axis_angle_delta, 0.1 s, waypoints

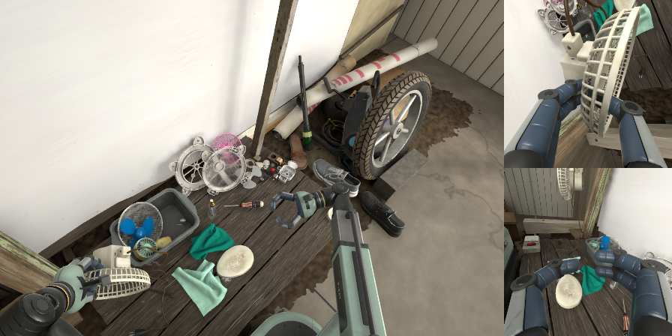R 494 -344 385, 46 88 -15, 88 -42 21, 19, tips 0 -20 130, 12 16 131, -12 17 131. L 614 159 572, 39 -37 -84, -76 38 -52, 0, tips 0 8 144, 12 -5 146, -12 -5 145. Camera 250 83 1340, 36 -43 -82, -68 -72 8

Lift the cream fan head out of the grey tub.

right position: -2.6 -7.1 -4.0; rotation: -0.99 0.12 -0.04 18.9; gripper: 1.7; thumb: 0.0 0.1 -0.1; index: 0.0 -0.1 0.0; middle: 0.0 -0.1 0.0
left position: 0.7 -0.4 -0.6; rotation: 0.01 -0.26 -0.97 18.3; thumb: 0.0 -3.1 -2.2; index: 0.0 2.6 -1.6; middle: 0.0 2.6 -1.6
